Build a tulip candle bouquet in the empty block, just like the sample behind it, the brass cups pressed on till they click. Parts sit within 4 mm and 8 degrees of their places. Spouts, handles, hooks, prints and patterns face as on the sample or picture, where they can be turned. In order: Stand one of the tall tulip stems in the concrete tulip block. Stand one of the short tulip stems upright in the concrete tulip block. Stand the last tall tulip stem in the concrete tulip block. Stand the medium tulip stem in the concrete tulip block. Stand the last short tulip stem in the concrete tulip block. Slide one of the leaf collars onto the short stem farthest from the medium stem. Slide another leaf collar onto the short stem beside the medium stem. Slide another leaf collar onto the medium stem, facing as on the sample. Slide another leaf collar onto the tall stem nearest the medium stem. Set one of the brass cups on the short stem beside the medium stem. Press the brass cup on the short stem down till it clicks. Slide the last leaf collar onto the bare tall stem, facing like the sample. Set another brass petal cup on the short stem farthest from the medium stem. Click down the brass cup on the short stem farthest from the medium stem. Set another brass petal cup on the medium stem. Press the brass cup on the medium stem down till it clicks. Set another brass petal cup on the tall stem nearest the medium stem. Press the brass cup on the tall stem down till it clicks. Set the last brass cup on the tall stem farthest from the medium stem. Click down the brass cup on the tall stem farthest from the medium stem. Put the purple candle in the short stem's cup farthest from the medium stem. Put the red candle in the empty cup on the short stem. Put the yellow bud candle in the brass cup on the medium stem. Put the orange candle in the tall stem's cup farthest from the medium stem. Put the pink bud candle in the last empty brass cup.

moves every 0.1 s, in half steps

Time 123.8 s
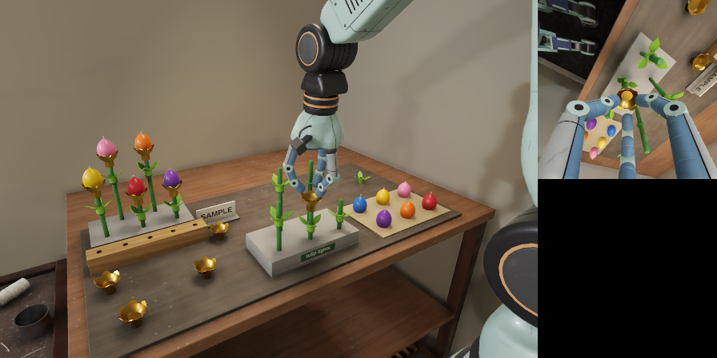C524 R521575398496600508447491584023t500482647i517510647m483510647e564467331

R501504502t500503500i497498499m502498499
Rt500506497i492495496m508495496
R500504500t500502499i497498498m503498498
R500514500t500508497i491495496m509495496
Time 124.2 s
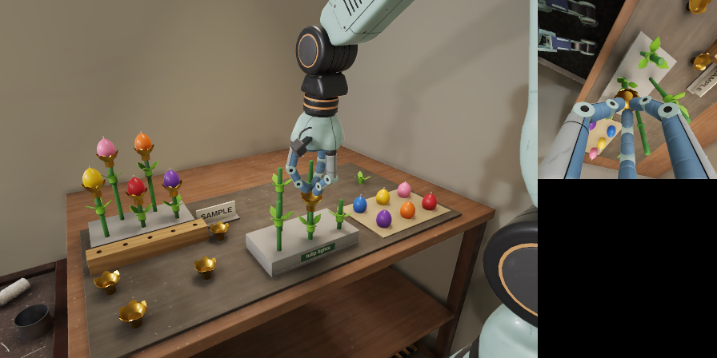C524 R521576398496600508447491584007t500488645i510506645m490506645e564468331

R500524500t500501502i500500502m500500502
R500524500t500502501i500500502m500500502
R500520500t500501502i500500503m500500503
R500520500t500504501i497499501m503499501
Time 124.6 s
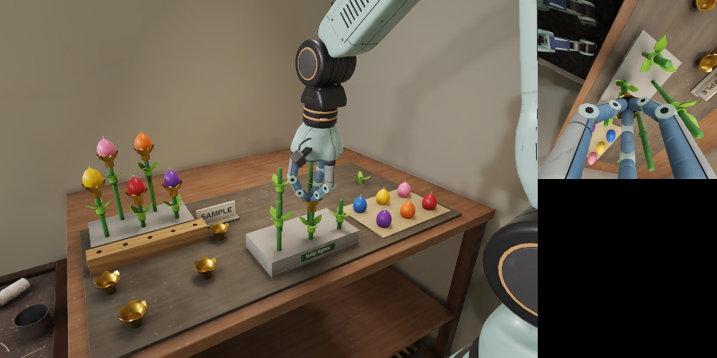C524 R521581398496600508447491584002t500492646i508505646m492505646e562468333

R500522500t500504501i497498501m503498501
R499526498t500503500i497498500m503498500
R500528500t500503498i496497497m504497497
R502534499t500507496i489492493m511492493
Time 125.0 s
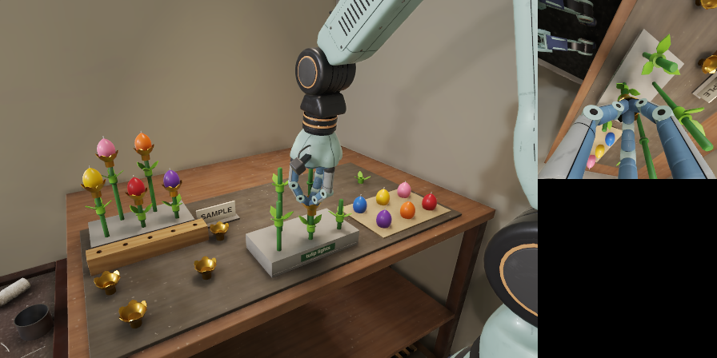C524 R521584398495600509447490584000t500495646i505505646m494505647e561469335

R502534499t500512493i484489489m516489489
R501534497t500512494i484489489m516489489
R501532497
R502516499
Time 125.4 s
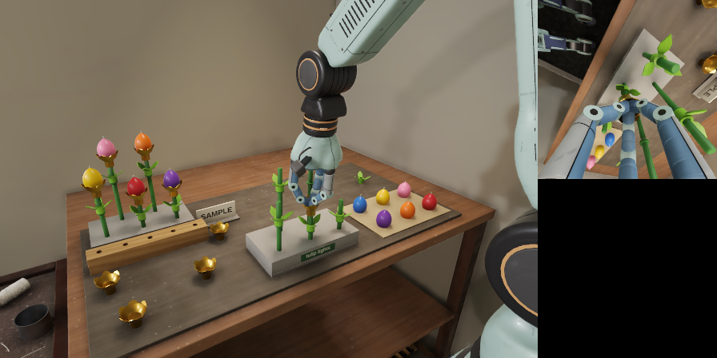C524 R521584398495599509447490584000t500496645i505505646m495505646e561469335

R502498499
R500480500
R500464500t500512493
R500460500m517489489
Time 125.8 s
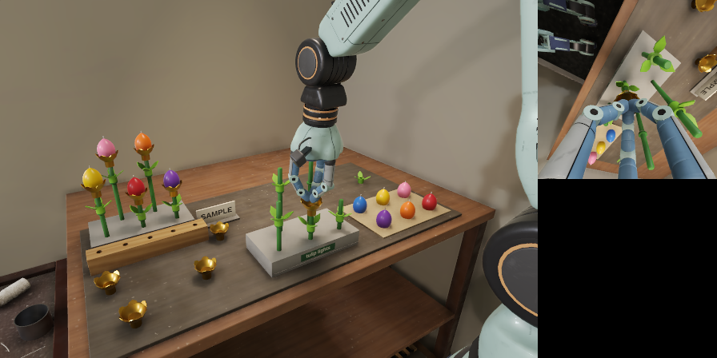C524 R521579398496600508447491584000t500495646i506505646m494505646e562468333

R500468500
R500482500
hold
hold
Rt500510494i486491491m513491491
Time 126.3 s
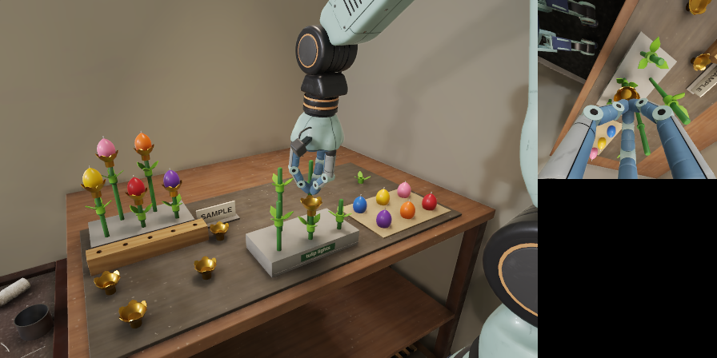C524 R521576398496600508447491584000t500495646i506505647m494505647e564468331

R500496500t500506496i491494494m509494494
R501476502t500500498i497497496m503498496
R504454507t500489500i507504499m493504499
R515440528497502499500t500482500i514508500m486508500
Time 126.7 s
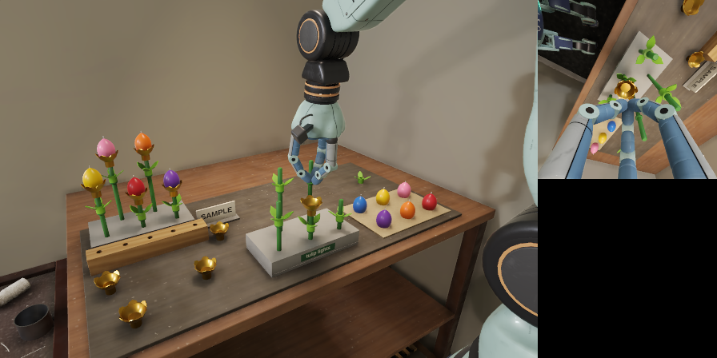C524 R522569399496600508447491584005t500489646i508505645m492506645e565467329

R528438553497506499500m486508501
R541458578497512499500m490506501
R550480591497516499500
R553498596497518499500m499500500
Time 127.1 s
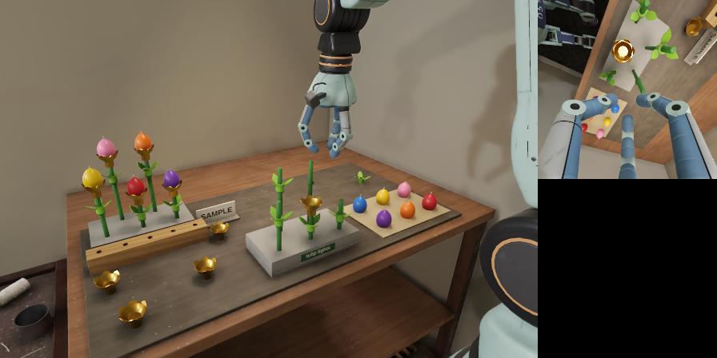C524 R531561416496600505455493589032t500476646i520512646m480513646e562468335

R553510596497520499500
R552518595499522498500t500501500i500499500
R551522593500524500500
R551526593500524500500
